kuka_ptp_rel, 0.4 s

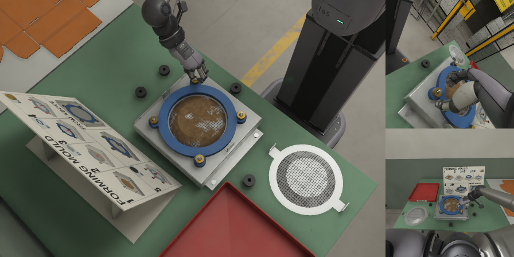R joints 121 78 42 112 -53 -57 -75, 386 -211 113, 0 0 -100, -1 100 0, 42, tips 13 12 105, 20 67 105, 6 66 105, -9 34 55. Torso joints 805. Base. Camera 768 176 991, -27 -29 -92, -68 74 -3

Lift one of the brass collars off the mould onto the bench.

PTP_REL {A1 -3.01, A2 -1.78, A3 -1.04, A4 -1.20, A5 0.87, A6 3.47, A7 -2.54}
GRIP(41.7)
